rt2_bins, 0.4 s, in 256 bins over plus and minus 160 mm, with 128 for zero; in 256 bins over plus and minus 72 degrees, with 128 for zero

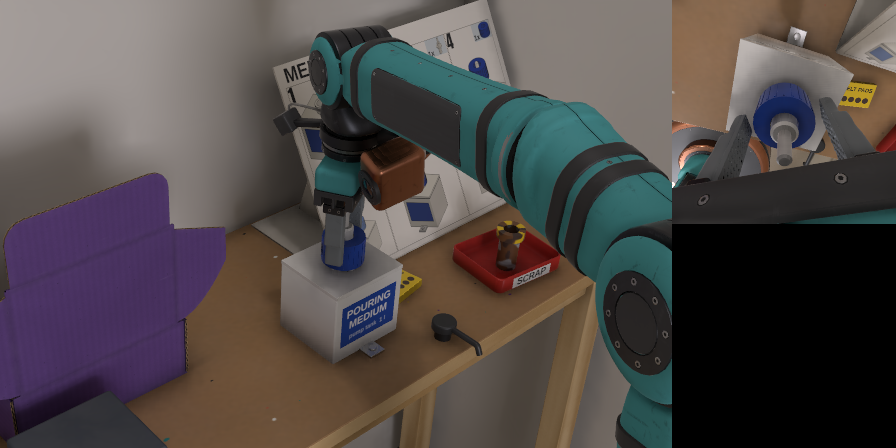R 627 -305 935, 0 0 -100, 34 -94 0, 66. Camera 20 561 1639, 49 -68 -54, -79 -61 5

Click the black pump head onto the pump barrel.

0 112 117 174 128 128 194 102
